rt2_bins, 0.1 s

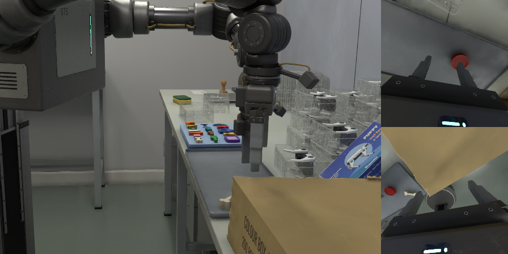R 582 -207 204, 0 0 -100, 0 -100 0, 110. L 531 166 64, 0 0 -100, 43 -90 -1, 63. Camera 656 -1138 452, -21 95 -22, 98 22 2

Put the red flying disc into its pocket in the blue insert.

0 128 128 128 128 128 128 0 132 117 127 128 128 129 109
